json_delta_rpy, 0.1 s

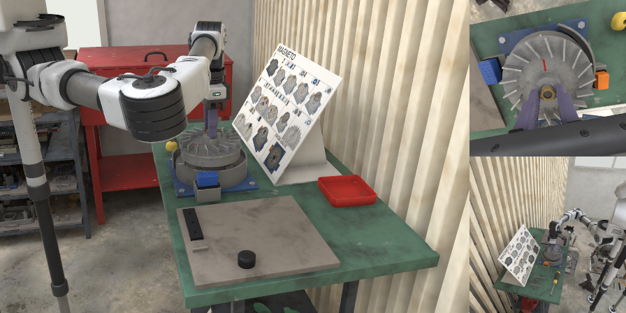R 586 120 115, 1 0 -100, -30 95 0, 26. Base. Camera 636 -888 519, 1 90 -43, 100 0 2

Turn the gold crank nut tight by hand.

{"arm": {"position": {"x": 0.0, "y": 0.1, "z": 0.0}, "rotation": {"roll": -0.4, "pitch": 0.1, "yaw": 10.8}}}
